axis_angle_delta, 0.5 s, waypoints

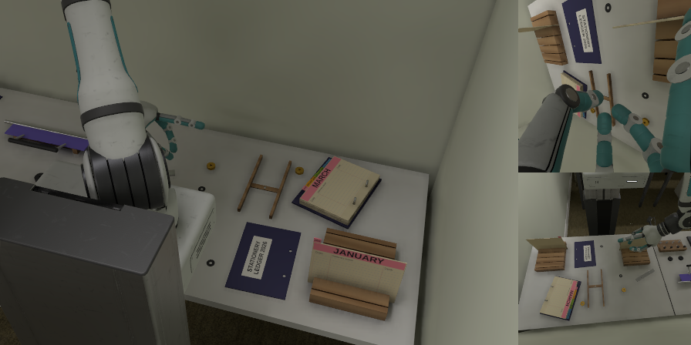R 446 119 215, -4 -65 -76, 87 35 -34, 17, tips 0 -16 146, 109 -35 133, 10 13 147, -10 13 147, -112 -37 129. Base. Camera -487 -351 1135, 70 18 -69, 27 -96 2

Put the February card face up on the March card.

position: -8.3 13.3 -0.6; rotation: 0.46 -0.61 -0.64 31.8; gripper: 1.7; index: 0.3 -0.1 -0.3; middle: 0.0 0.0 0.0; ring: 0.0 0.0 0.0; little: 0.0 0.0 0.0
